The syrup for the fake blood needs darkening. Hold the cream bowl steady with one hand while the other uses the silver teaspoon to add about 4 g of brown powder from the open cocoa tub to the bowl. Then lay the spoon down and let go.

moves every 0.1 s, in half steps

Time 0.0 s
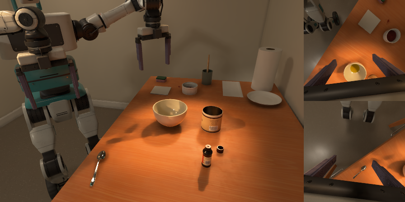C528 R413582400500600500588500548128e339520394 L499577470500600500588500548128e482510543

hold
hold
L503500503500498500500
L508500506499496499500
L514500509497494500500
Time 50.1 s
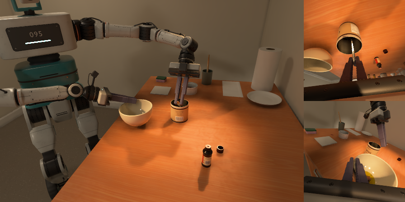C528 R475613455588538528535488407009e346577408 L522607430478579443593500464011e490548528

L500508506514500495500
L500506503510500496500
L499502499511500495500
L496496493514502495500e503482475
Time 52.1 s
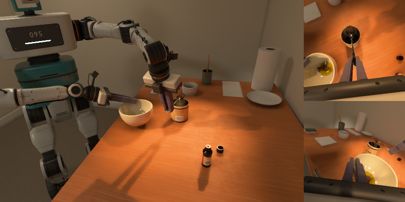C528 R475613455588538528535488407008e346577408 L512607422518594529584500446011e474538473

hold
hold
hold
L487500498
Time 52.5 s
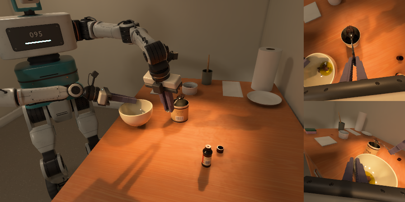C528 R475613455588538528535488407008e346577408 L512607422518594529584500446011e474538473

L473500495
L456498492
L439498489
L427500487
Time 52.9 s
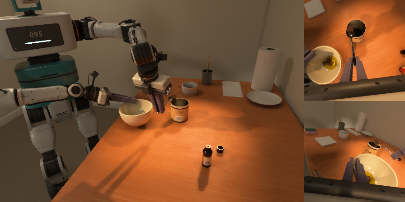C528 R475613455588538528535488407008e346577408 L501607420519594528584500446011e476538474

Re499502501 L420500489501498501500e494494494
L415500487e492492491
L414498486500498500500
L414498486
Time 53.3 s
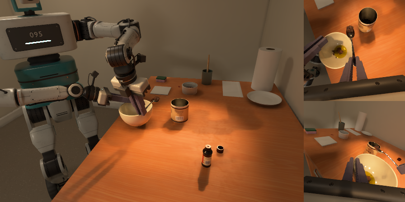C528 R475613455588538528535488407008e346578408 L482607417519594529585499447011e474537473

L417498486499498504500
L425494486493498507500
L435488488489498508500
L449482491481498512500
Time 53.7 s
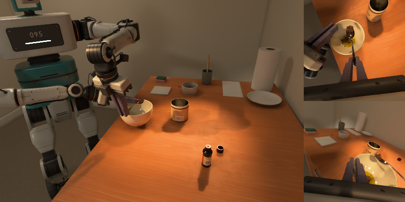C528 R475613455588538529535488407008e346578408 L466605414514597522585500448011e473538471

L462478492473498518500e536488549
L479472498464500523500e551490576
L491466503459500526500e558506600
L501464510454500530500e556518615
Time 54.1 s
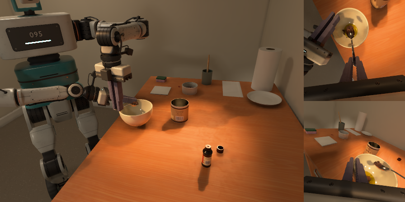C528 R475613455588538529535488407009e346578408 L462598414496600493585500448011e483537487

L508464514454500530500e546516628
L511466520454500530500
L514470523454500530500
L518474527456502529500
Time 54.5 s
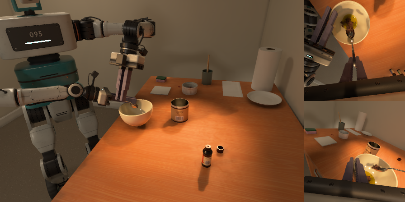C528 R475613455588538528535488407009e346578408 L465591418475588459585501448011e491541516

L518476530454502528500
L519478531454500528500
L522482534457500528500
L522488534460500525500
